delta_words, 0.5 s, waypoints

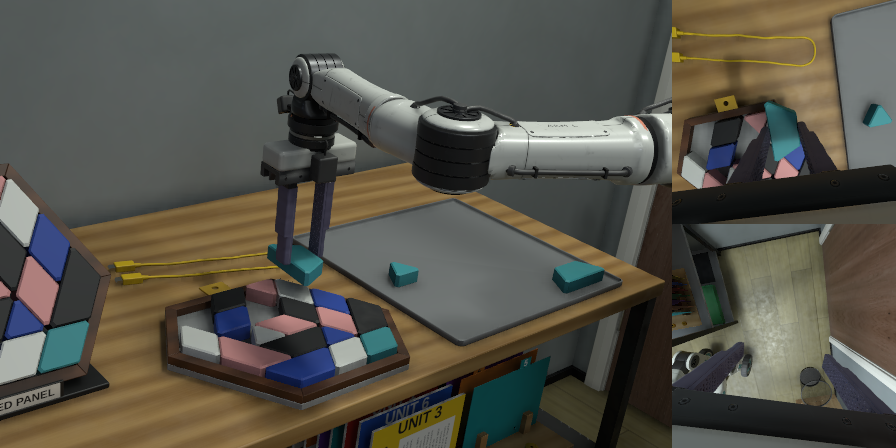R 968 466 1800, 0 100 0, 93 0 38, 128. L 17 608 1302, 1 100 0, 81 -1 59, 46. Base. Camera 692, 4 39 92, 99 -11 0

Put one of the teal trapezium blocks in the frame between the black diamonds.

R right 0 L left 36 down 7 near 66 cw 21 close 10 B500500500
